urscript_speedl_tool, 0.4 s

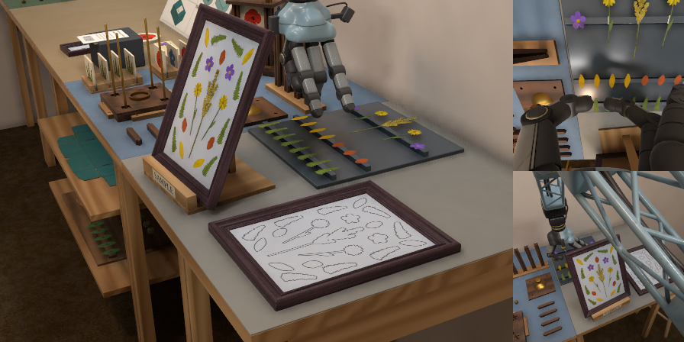R 69 475 1306, 0 100 -1, 36 -1 -93, 16, tips 0 -21 158, 30 123 159, 0 18 160, -30 123 159. Camera 560, -2 44 90, 100 4 0

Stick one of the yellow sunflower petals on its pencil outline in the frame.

speedl(in_tool([0.000, 0.002, 0.013, 0.00, 0.00, 0.02]), a=5)
rq_move(228)
set_thumb([0.000, 0.000, 0.000])
set_index([0.000, 0.000, 0.000])
set_middle([0.000, 0.000, 0.000])
set_ring([0.000, 0.000, 0.000])
